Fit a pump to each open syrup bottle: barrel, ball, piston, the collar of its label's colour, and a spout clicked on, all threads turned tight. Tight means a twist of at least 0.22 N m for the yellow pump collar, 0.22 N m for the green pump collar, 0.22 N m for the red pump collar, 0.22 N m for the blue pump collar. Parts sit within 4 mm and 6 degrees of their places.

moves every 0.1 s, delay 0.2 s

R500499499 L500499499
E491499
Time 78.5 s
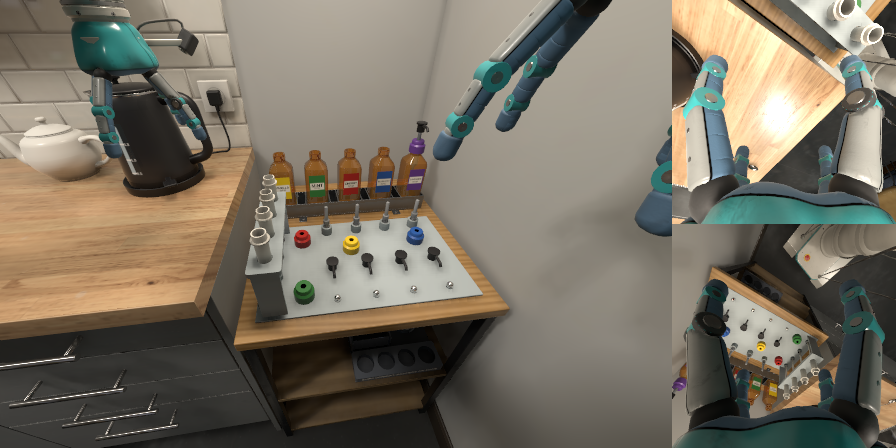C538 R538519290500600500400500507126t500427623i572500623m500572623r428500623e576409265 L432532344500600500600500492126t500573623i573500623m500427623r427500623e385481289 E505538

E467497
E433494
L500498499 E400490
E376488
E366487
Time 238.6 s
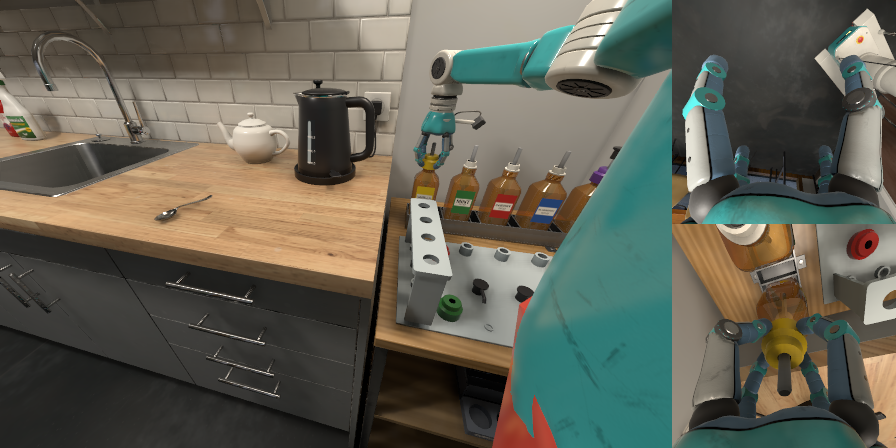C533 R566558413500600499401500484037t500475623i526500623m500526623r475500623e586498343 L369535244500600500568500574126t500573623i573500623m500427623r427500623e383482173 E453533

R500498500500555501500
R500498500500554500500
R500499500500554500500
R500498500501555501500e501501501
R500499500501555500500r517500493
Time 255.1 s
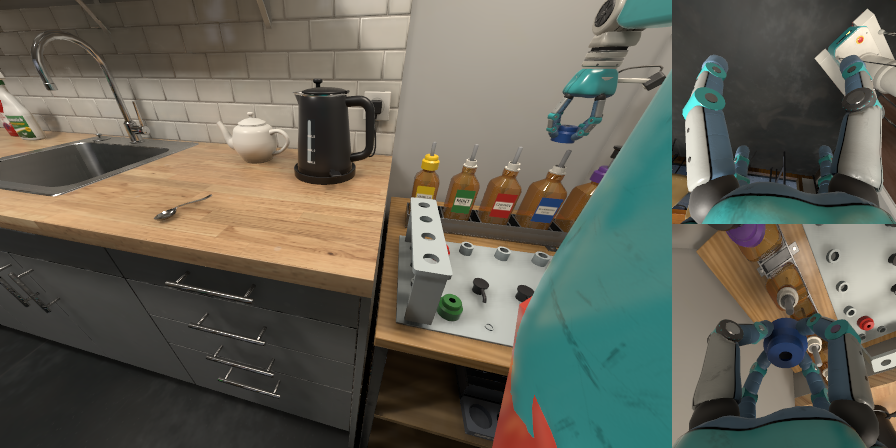C533 R636536399500600500400500499036t500477622i525500622m500527623r475500622e612482330 L369534244500600500568500574126t500573623i573500623m500427623r427500623e383482173 E453533

R505504493501500501500t500520490i472501486m500470484r528501485
R509510487502500502500t500519491i474501487m500472485r526501486e518502483
R509518487t500517492i476501489m500473487r525501488e515504485
R506524491i477501489m500474487r524501488e507511492
R502523496500500501500t500516493i477501490m500475488r523501489
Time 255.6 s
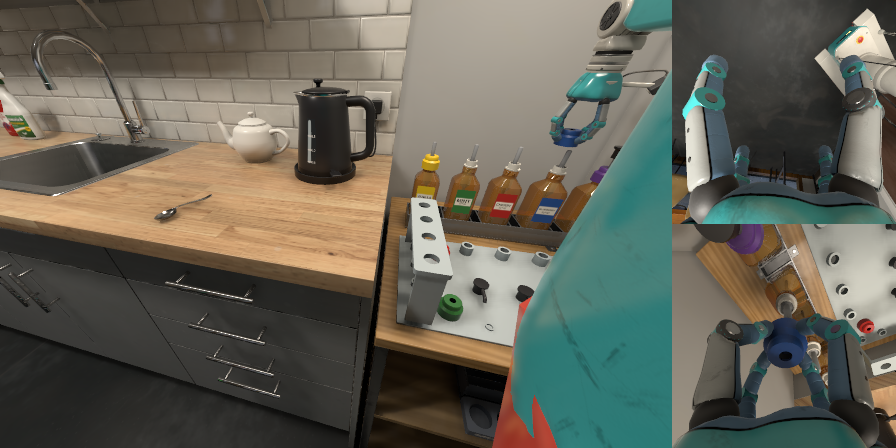C533 R638538396500600502400500499036t500477622i525500622m500527623r475500622e616482326 L369534244500600500568500574126t500573623i573500623m500427623r427500623e383482173 E453533

R500518500i478501490r522501489
R501517501i478501491m500476489r522501490
R500517501t500516493i478501491r522501490
R500514501i479502491r522502490
R501511501t500512495i483501493m500482492r517501493
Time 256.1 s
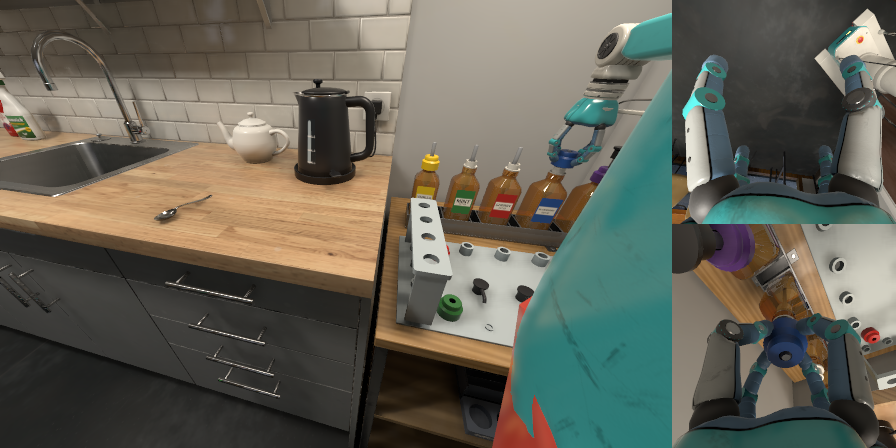C533 R640550394498600502400498499036t500477623i525500622m500527623r475500622e616488325 L369534244500600500568500574126t500573623i573500623m500427623r427500623e383482173 E453533

R501506500t500504498i494500498m500493498r506500498
Rt500499500i501500500m500501500r499500500
Rt500498500i502500500m500502500r498500500
Rt500497500i503500500m500503500r497500500
Rt500496500i504500500m500503500r497500500
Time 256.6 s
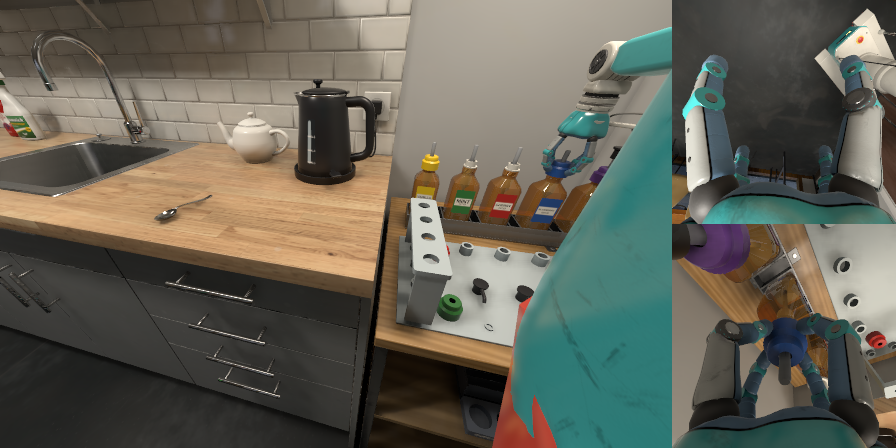C533 R640555394498600502400499499039t500476623i526500622m500528623r474500623e614491327 L369534244500600500568500574126t500573623i573500623m500427623r427500623e383482173 E453533

Rt500493500i506500500m500506500r494500500
Ri504500500m500504500r496500500
Rm500501500r497500500
hold
R500498500500497500500t500499500m500499500
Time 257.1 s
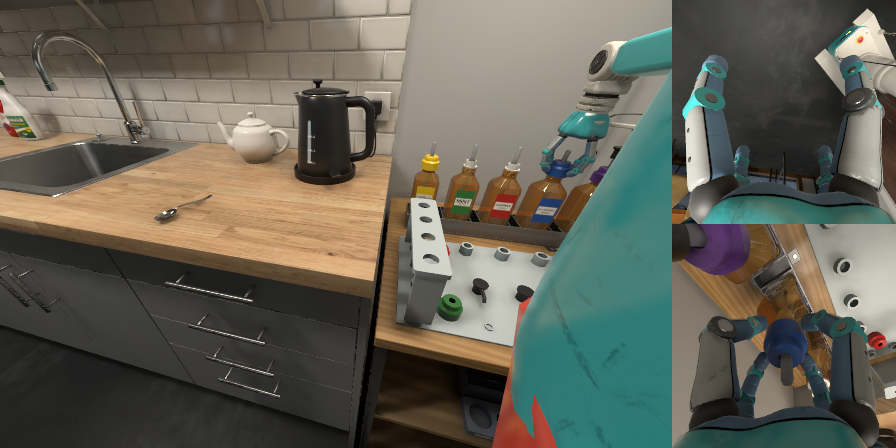C533 R640555394499600502400499499052t500469623i532500623m500534623r468500623e614491327 L369534244500600500568500574126t500573623i573500623m500427623r427500623e383482173 E453533

R500499500500484499500
R500499499500470499500
R500500499499463499500
R500500499499462499500t500504500i497500500m500496500r503500500
R499499500499462499500i496500500m500495500r504500500
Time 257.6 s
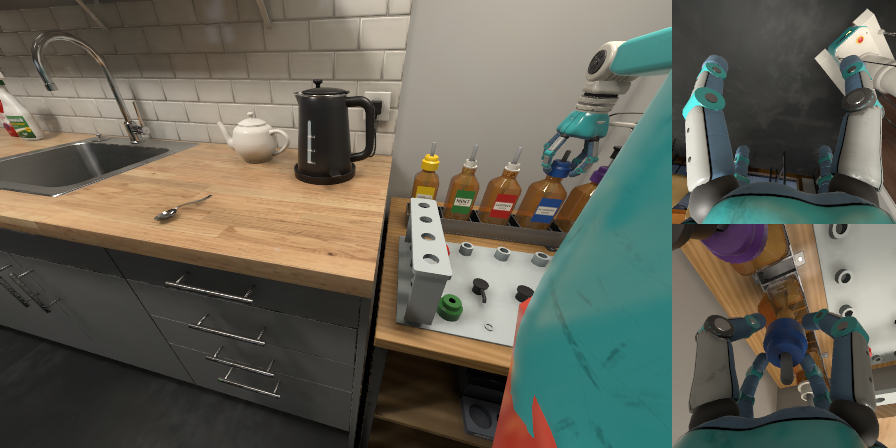C533 R640555394499600502403499477053t500467623i533500623m500533623r467500623e614491327 L369534244500600500568500574126t500573623i573500623m500427623r427500623e383482173 E453533

R500499500499465500500t500504500
R500499500500478500500t500504500i496500500m500495500r504500500
R500499499500492500500t500504500i496500500m500495500r504500500
Rt500504500m500495500r504500500
R501499499500500500500t500499500i496500501m500501500r499500500
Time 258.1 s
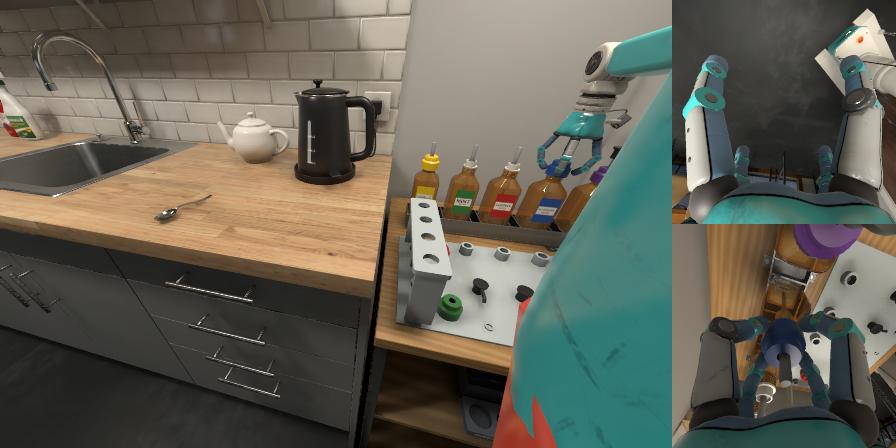C533 R639556394499600500434499425044t500471623i529500623m500528623r471500623e612491328 L369534244500600500568500574126t500573623i573500623m500427623r427500623e383482173 E453533

Rt500501500i499500500m500497499r502500500
R501499500500504500500t500508497i490500496m500488495r511500496
R500499500500522500500t500515494i482500492m500479491r520500492
R500499500500542500500t500517493i478500490m500476489r524500489
R500499499500552500500
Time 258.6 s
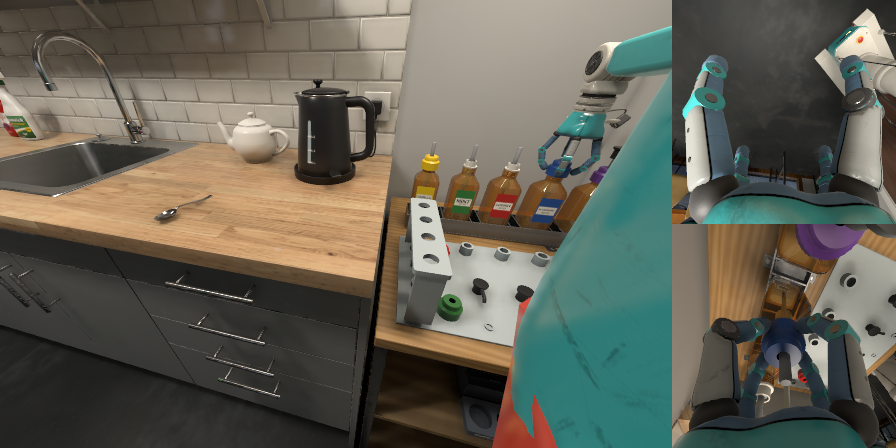C533 R639556394499600500433499425040t500473623i526500623m500527623r472500623e612491328 L369534244500600500568500574126t500573623i573500623m500427623r427500623e383482173 E453533

R500499499500554500500
R500499500500554500500i480500491
R500499500500554500500
R500499500501554500500
R500499500501554500500
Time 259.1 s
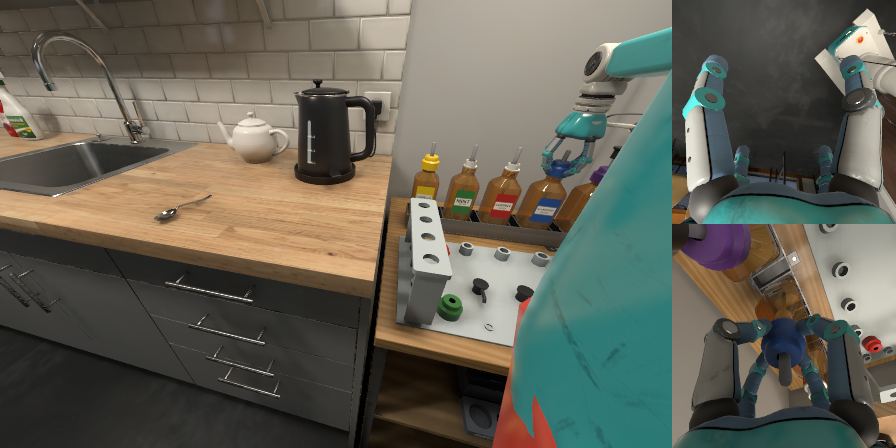C533 R639556394500600500400500505038t500474623i525500622m500525623r474500622e612492328 L369534244500600500568500574126t500573623i573500623m500427623r427500623e383482173 E453533

R500499499500554501500e501497500
R500499500500554501500
R501499500500554500500
R501499500500554500500
R501499499500554500500
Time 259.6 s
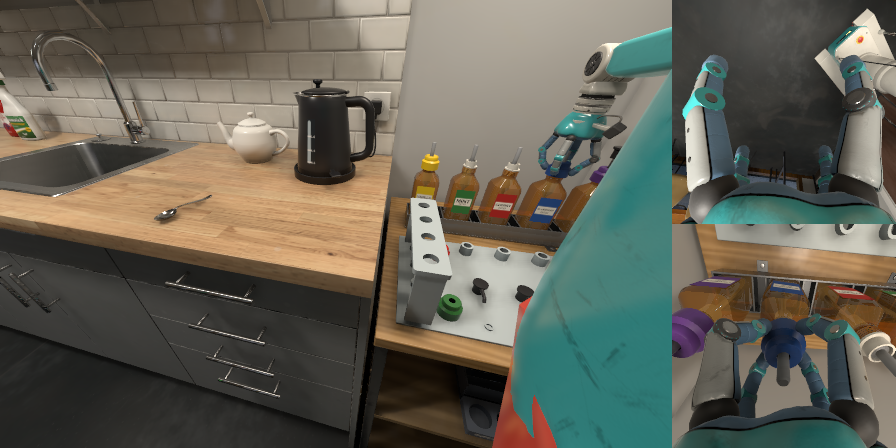C533 R639556394500600500451500587037t500474623i525500622m500525623r474500622e613492328 L369534244500600500568500574126t500573623i573500623m500427623r427500623e383482173 E453533

R501499499500554500500
R501499499500554500500
R500499499501554500500
R500499499501554500500
R501499499500554501500
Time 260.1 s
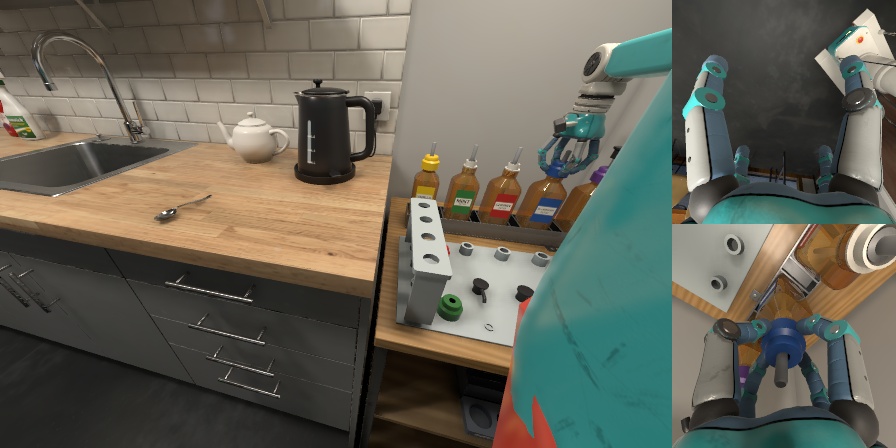C533 R639556394500600500546500589037t500474623i525500622m500525623r474500622e612492328 L369534244500600500568500574126t500573623i573500623m500427623r427500623e383482173 E453533

R501499500500554501500
R500499500500554500500
R500499499500554500500
R500499499500554500500
R500499500500554500500
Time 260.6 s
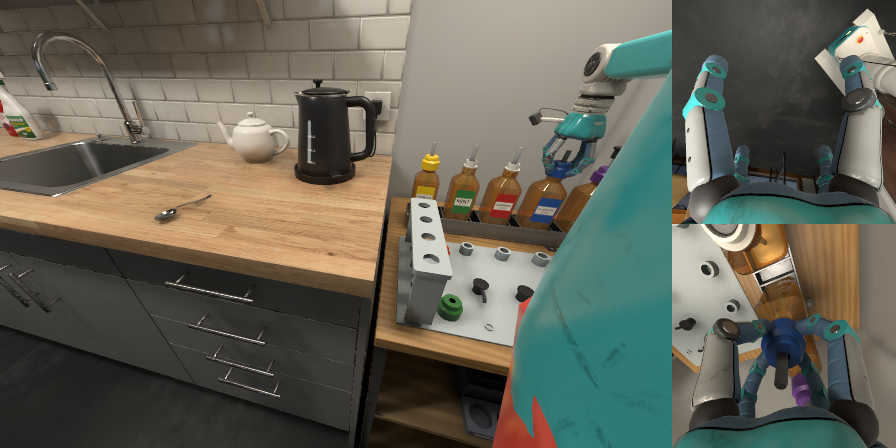C533 R639556394500600500600500509037t500474623i525500622m500525623r474500622e612493328 L369534244500600500568500574126t500573623i573500623m500427623r427500623e383482173 E453533

R500499500500554500500
R500499500501554500500
R501499499500554500500t500512495i484500493m499483493r517500493
R501499499500554501500t500504498i494500498m500494498r506500498
R500499500500547500500t500499500i501500500m500501500r499500500e500497500
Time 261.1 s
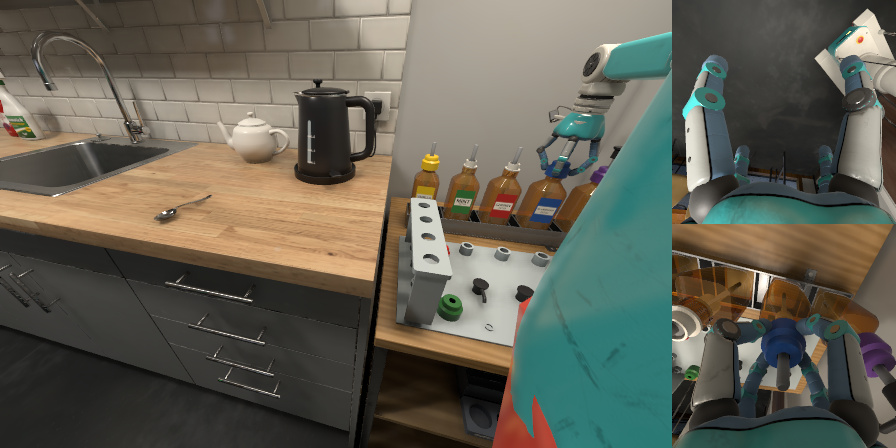C533 R639556394500600500561500421037t500474623i525500622m500525622r474500622e612494328 L369534244500600500568500574126t500573623i573500623m500427623r427500623e383482173 E453533

R500499500500509500500t500498500i502500500m500502500r498500500
R500499499500469500500t500497500i503500500m500503500r497500500
R500499500500450500500t500496500i504500500m500504500r496500500
R500498500500446500500t500496500i505500500m500505500r496500500
R500498500500445500500t500497500
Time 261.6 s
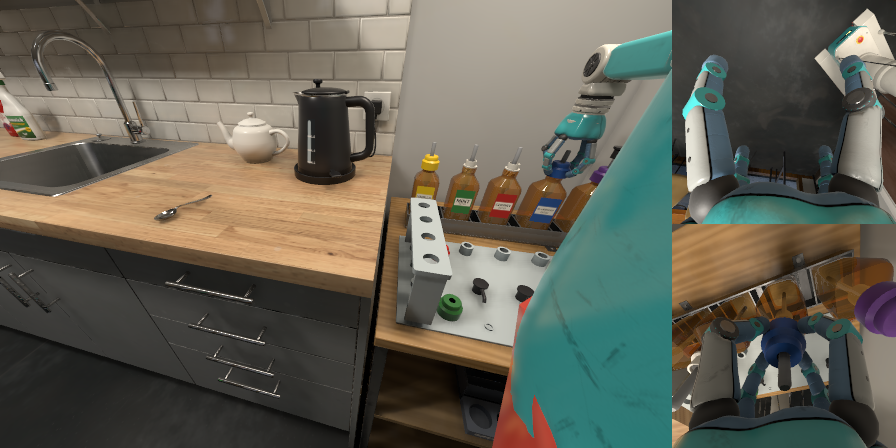C533 R639556394500600500529500404042t500472623i528500623m500528623r472500623e611494328 L369534244500600500568500574126t500573623i573500623m500427623r427500623e383482173 E453533

R501499499500445500500t500498500r498500500
R501499499501446500500m500502500
R501499499501446500500
R500499499500445500500
R500499500500445499500
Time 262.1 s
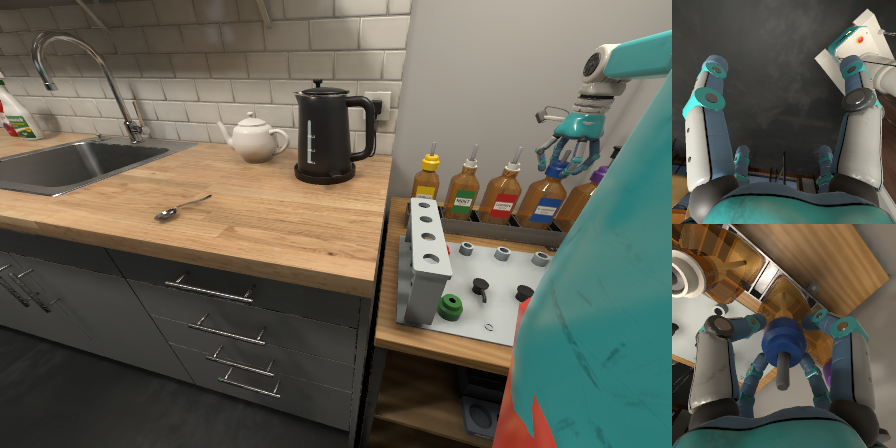C533 R639556394500600500596500473052t500467623i532500623m500532623r468500623e612493328 L369534244500600500568500574126t500573623i573500623m500427623r427500623e383482173 E453533

R500499500500446499500
R501499499500446500500
R501499499499446500500
R500499500500446500500
R500499500500445500500
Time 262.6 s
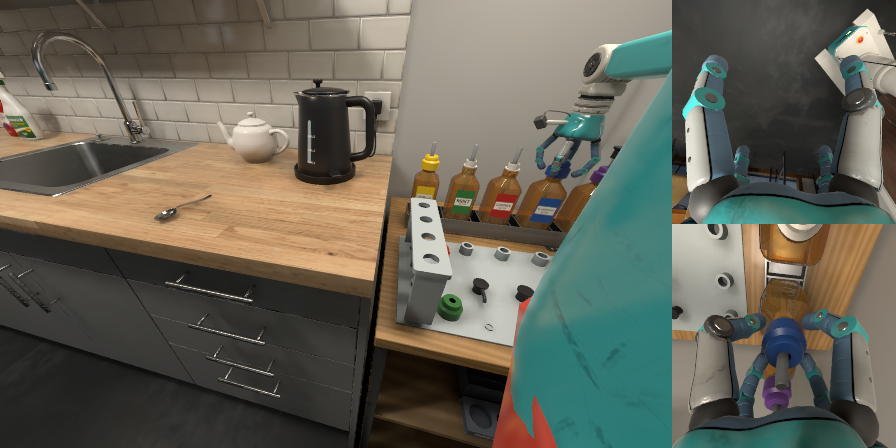C533 R639556394500600501574500568053t500467623i533500623m500533623r467500623e613493327 L369534244500600500568500574126t500573623i573500623m500427623r427500623e383482173 E453533

R500499499500445500500
R500499499500446500500
R501499499500446499500
R501498500500445499500
R500498500500445500500
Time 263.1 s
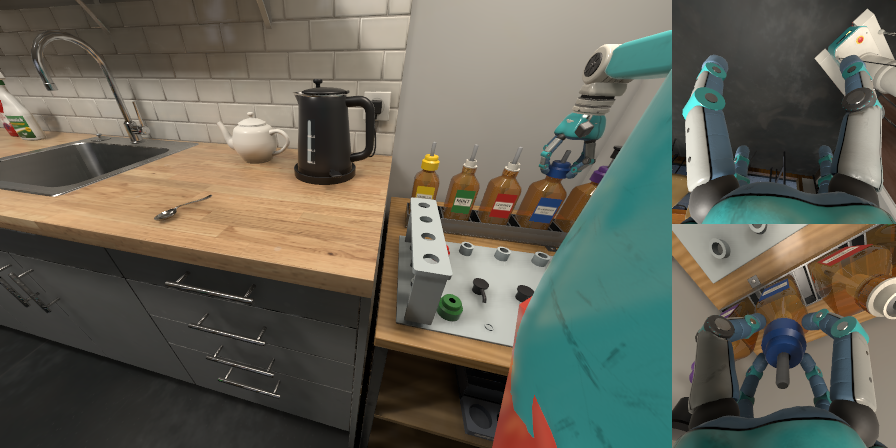C533 R639556394499600500482499598053t500467623i533500623m500533623r467500623e613493328 L369534244500600500568500574126t500573623i573500623m500427623r427500623e383482173 E453533

R500499500500446500500
R500499499500446500500
R500499499500446500500
R501499499500446500500
R501499500500446499500
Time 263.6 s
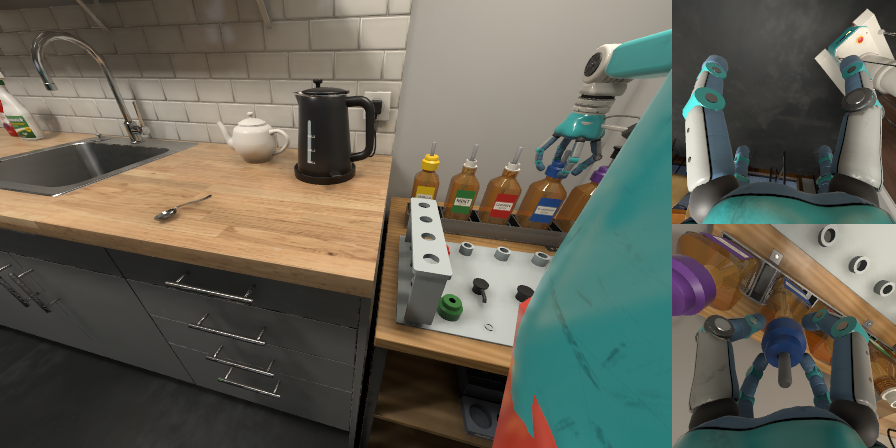C533 R639556394499600500407499537053t500467623i533500623m500533623r467500623e612493328 L369534244500600500568500574126t500573623i573500623m500427623r427500623e383482173 E453533

R500499500500446499500t500503500i497500500m500496500r503500500
R500499500500445500500t500504500i496500500r504500500
R501499500500449500500m500496500
R501499500500468500500t500504500i496500500m500496500r504500500
Rt500504500i496500500m500496500r504500500
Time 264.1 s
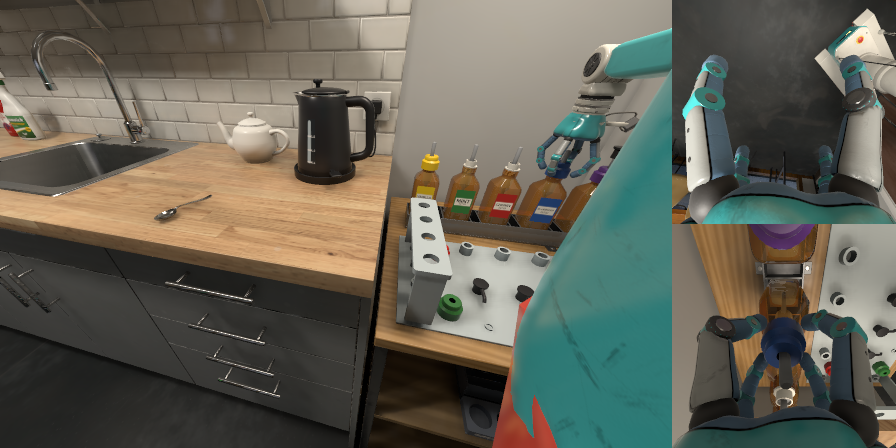C533 R639556394500600500419499441048t500469623i531500623m500531623r469500623e612492328 L369534244500600500568500574126t500573623i573500623m500427623r427500623e383482173 E453533

R500498499500498500500t500504500m500496500r504500500
Rt500502500i496500500m500496500r504500500
Rt500502499i497500499m500496499r503500499
Rt500509497i488500496m500488496r512500496
R501499500500504500500t500515494i480500491m500480491r521500491
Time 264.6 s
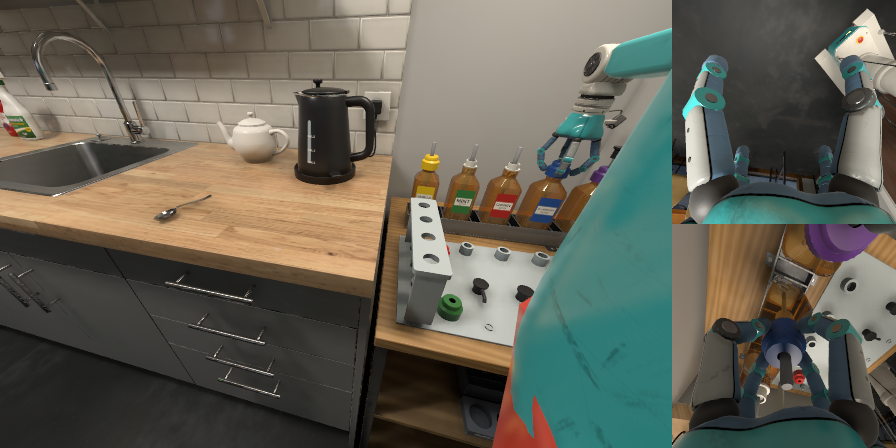C533 R639556394500600500439499420041t500473623i527500623m500527623r473500623e612492328 L369534244500600500568500574126t500573623i573500623m500427623r427500623e383482173 E453533

R501499500500523500500t500516493i478500490m500478490r523500490e499496500
R500499499500543500500r522500490
R500499499500552500500
R500499499500554500500
R500499499500555500500
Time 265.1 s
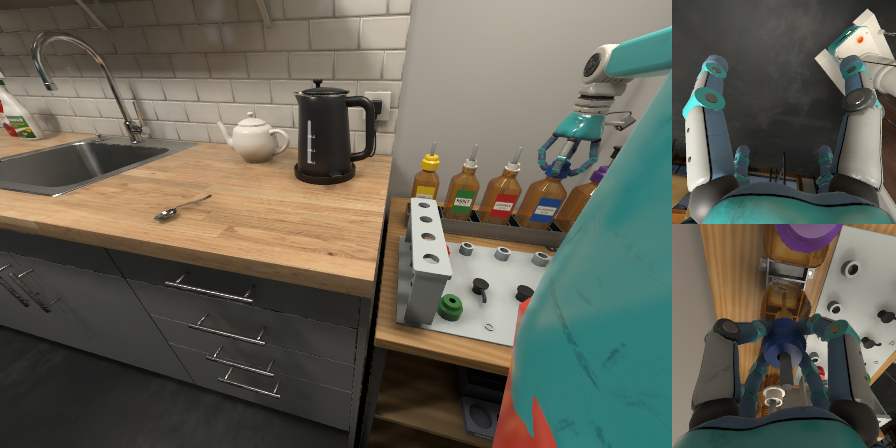C533 R639557394500600500417500444037t500475622i525500622m500526622r474500623e612491328 L369534244500600500568500574126t500573623i573500623m500427623r427500623e383482173 E453533

R500499499500554500500
R500499499500554501500
R500498499500555501500
R500499500500555500500
R500499500500555500500
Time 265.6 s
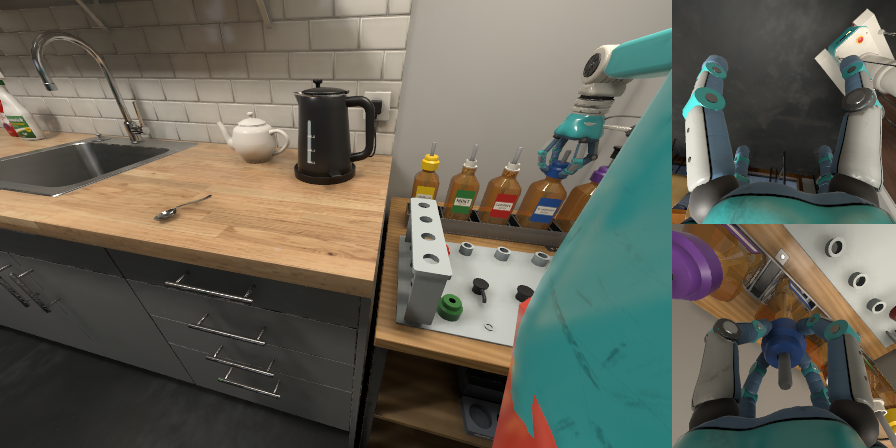C533 R639557394499600500408500540037t500475622i525500622m500525622r474500623e612492328 L369534244500600500568500574126t500573623i573500623m500427623r427500623e383482173 E453533

R500498499500555500500
R500499499500554500500
R500499500500554500500
R500498499500554500500
R500498499501555500500
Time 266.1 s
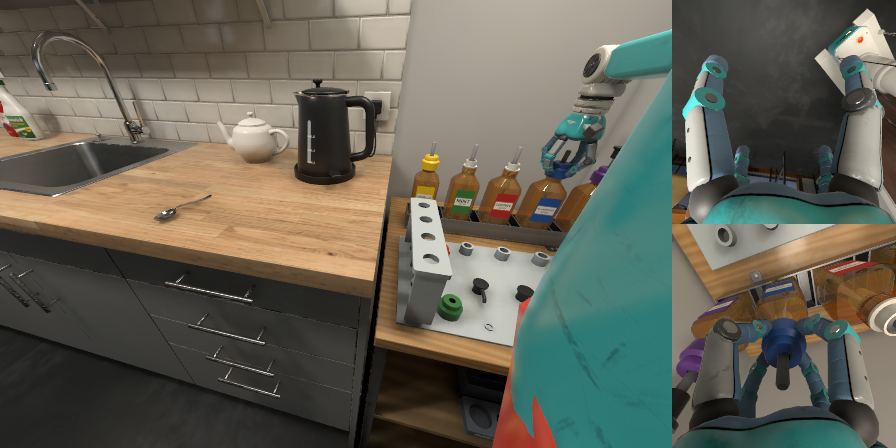C533 R639557394500600500485500599037t500475622i525500622m500526622r474500623e612493328 L369534244500600500568500574126t500573623i573500623m500427623r427500623e383482173 E453533

R500499500501555500500
R501499500500554501500
R500498500500555501500
R500498499500555500500
R501498499500554500500e501497499
